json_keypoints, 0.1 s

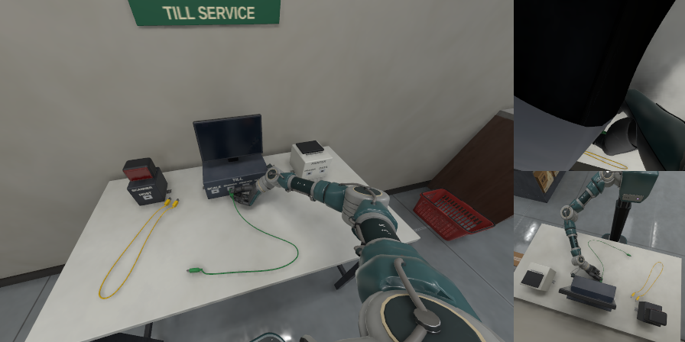R 639 -128 46, 44 90 -6, -13 0 -99, 5, tips 13 36 125, 24 54 126, 6 58 125, -10 43 56, -22 42 51. Base. Camera 130 -36 647, 68 -28 -68, -38 -92 0
{"arm": {"points": [586.2, -235.8, 53.1, 640.5, -128.2, 58.3, 637.3, -128.2, 33.9], "thumb": [13.1, 36.2, 124.5], "index": [24.4, 53.9, 125.8], "middle": [5.9, 57.8, 124.6], "ring": [-10.1, 43.3, 55.8], "little": [-22.1, 42.2, 50.6]}, "base": [0.0, 0.0, 0.000]}

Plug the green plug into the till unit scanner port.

{"arm": {"points": [588.6, -235.2, 54.1, 643.0, -127.8, 57.3, 640.4, -127.8, 37.5], "thumb": [17.4, 55.0, 118.3], "index": [21.7, 43.6, 121.7], "middle": [5.4, 48.9, 120.7], "ring": [-10.2, 43.4, 55.7], "little": [-21.5, 41.8, 50.7]}, "base": [0.2, 0.0, 0.000]}
